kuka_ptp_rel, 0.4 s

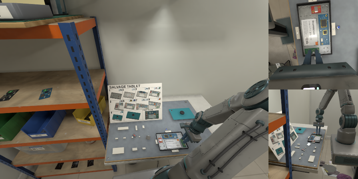R joints 78 31 31 131 -14 31 -122, 298 -245 47, 2 20 -98, 100 -9 0, 13. Torso joints 506. Base. Camera 9 137 731, 79 -12 -61, -16 -99 0

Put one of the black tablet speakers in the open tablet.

PTP_REL {A1 0.13, A2 -0.90, A3 0.77, A4 -0.64, A5 1.00, A6 1.33, A7 0.22}
